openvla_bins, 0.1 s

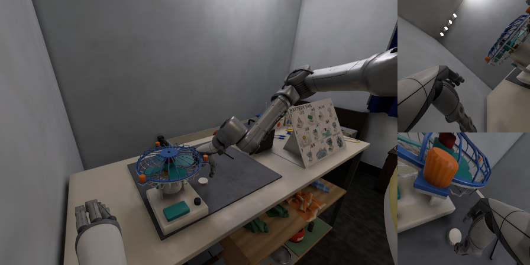R 18 164 747, 1 92 40, -88 -18 44, 35, tips 13 16 134, 16 86 135, 7 47 80, -11 44 71. L -211 221 380, -59 33 74, 25 94 -23, 104, tips 9 10 133, 25 -112 135, 7 -113 135, -11 -113 131. Base. Camera 507, -1 -92 -39

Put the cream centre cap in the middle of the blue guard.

128 131 129 127 128 128 85 128 128 128 128 128 128 128 128 128 128 128 128 128 128 128 128 128 128 255 128 128 128 128 128 128 128 128 128 128 128 128 128 128 128
